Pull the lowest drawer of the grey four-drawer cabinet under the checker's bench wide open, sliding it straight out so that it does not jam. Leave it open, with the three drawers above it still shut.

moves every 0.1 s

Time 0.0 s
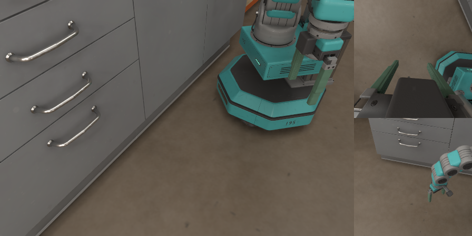C545 R572609381500600500480500598080e582526440

R500499501
R494501502501498502500
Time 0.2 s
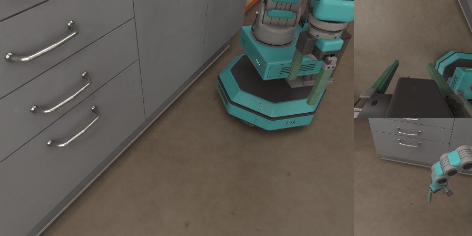C545 R572609381500600500480500598080e582526440

R483505503502495505500
R472509506503493509500
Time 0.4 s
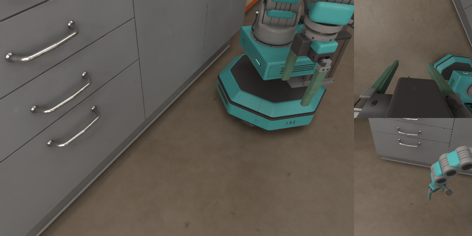C545 R567611382495600502476496597080e582527439

R463512508504490512500
R459513509505489513500
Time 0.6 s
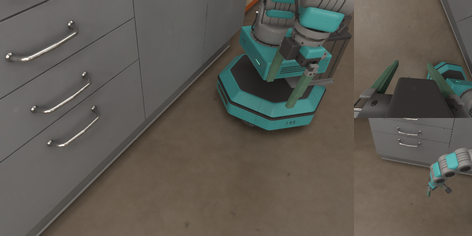C545 R558614384485599505469490594080e583528438

R458513509506489513500
R458513509505488513500
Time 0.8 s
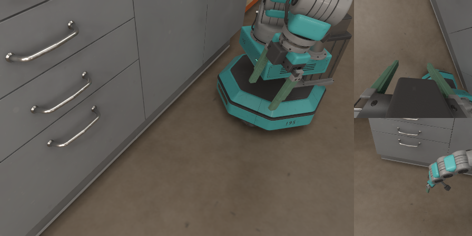C545 R549617386476597508462483591080e582530437

R458514509505488513500
R458513509505489514500
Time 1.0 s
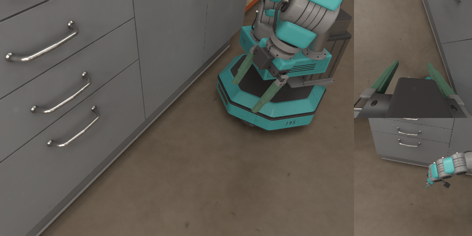C545 R540621388466594509456475586080e582532436

R459513508505489514500
R459512507505488514500
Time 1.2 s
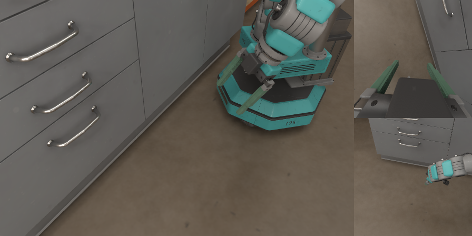C545 R533623389458590510453469583080e583535435

R458513508505488513500
R459512507505489513500
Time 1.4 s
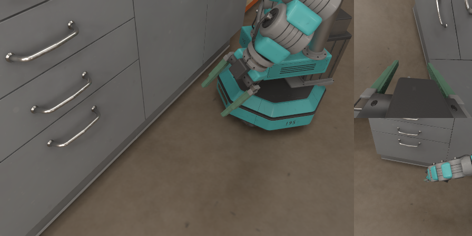C545 R521626391447584509448459575080e582538435

R459512507505489514468
R459512508505488514500
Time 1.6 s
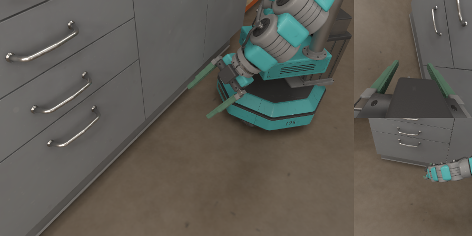C545 R512629393438578508447450569080e582542434

R459511506505488513500
R459512506505488513500e495522496
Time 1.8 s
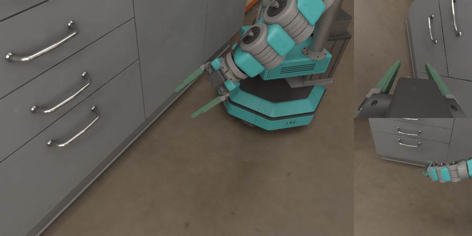C545 R503632395430571505446442561064e582546433

R459512506504489514500
R460511505504489514500
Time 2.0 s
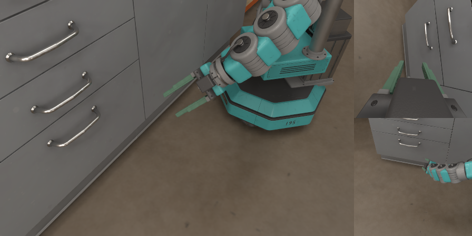C545 R494635396423564502447435555048e580552432

R459511505505488513500
R459511504505488513500
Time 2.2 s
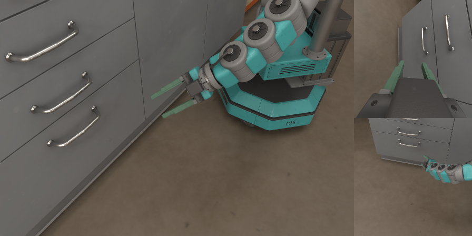C545 R487637397419558499449429549048e579558432

R460511503504488514500
R460511502504488514500
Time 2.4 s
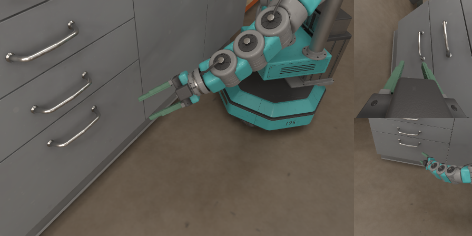C545 R476640397412547492453421540048e578567431

R460511502505488513500e485544505
R464511502504489512500e481538506
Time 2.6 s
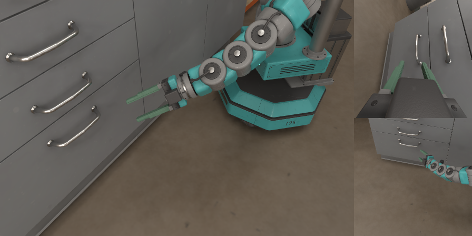C545 R467643398409540487458415532048e575577432

R469509501503490510500e479529505
R476505499503492508500e479521503
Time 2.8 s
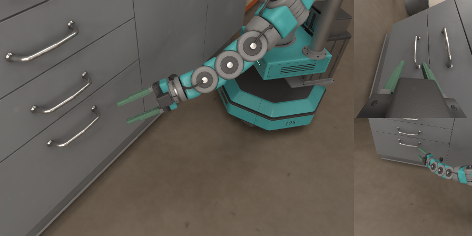C545 R461645399408534482462412527048e570583434

R483503498502494506500e484513502
R490501498500496504500e488509500
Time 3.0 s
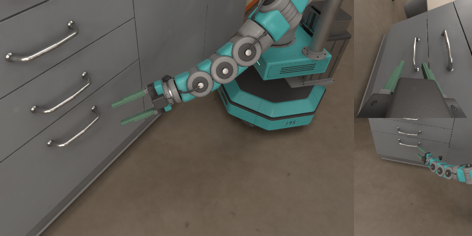C545 R458645398407531479464410524048e567586434

R496501500500498502500e495505500
hold
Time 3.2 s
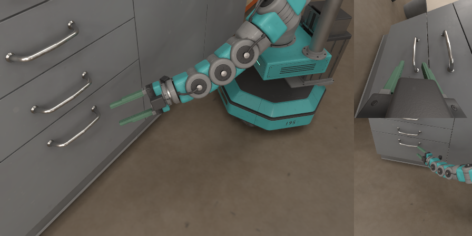C545 R457646398407530478465409524048e566587434

R501498500
hold
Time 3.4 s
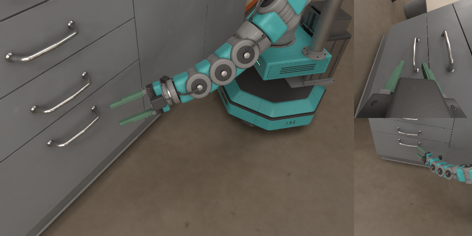C545 R457646398407530478465409524048e566587434

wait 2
R501498501
hold
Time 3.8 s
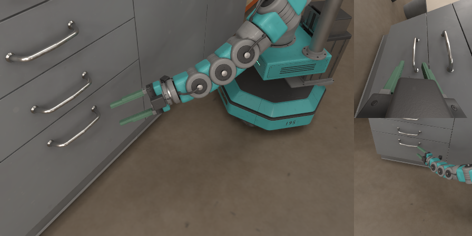C545 R457646398407530478465409524048e566587434

hold
R499499499
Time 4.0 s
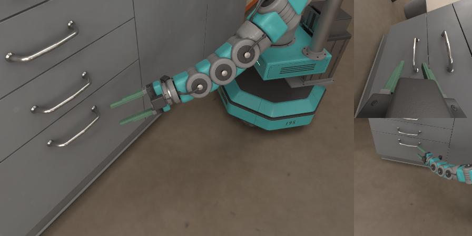C545 R457646398407530478465409524048e566587434

R493500494
R485501488e474493494
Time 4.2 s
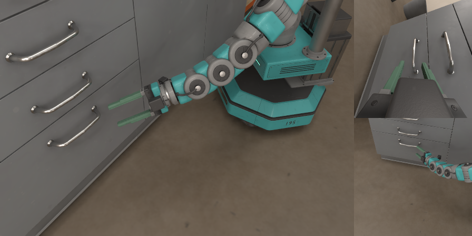C545 R455646396407530478465409524048e564586434

R477502484e462494493
R472504484e459500496
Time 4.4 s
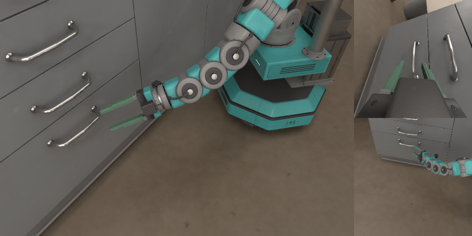C545 R449647392407530478465409524048e556584432

R469506485
R469505486
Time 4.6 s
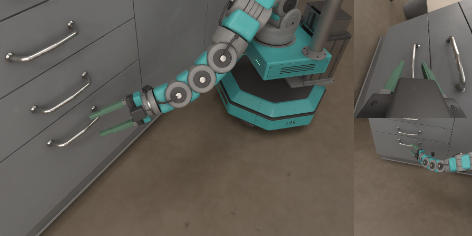C545 R444648390407530478465409524048e546585432

R472506491
R477503492499498501460
